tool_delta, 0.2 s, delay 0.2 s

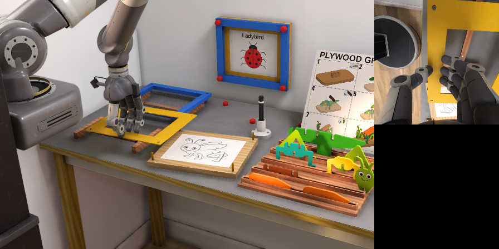R -235 728 1611, 0 100 0, 48 0 88, 17, tips 0 -21 176, 30 19 178, 0 19 178, -30 19 178. Base. Camera 826, -2 41 91, 100 6 0

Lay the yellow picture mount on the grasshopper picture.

R405499498500500495485t500527488i500487495m500485495r500487495 B500500500
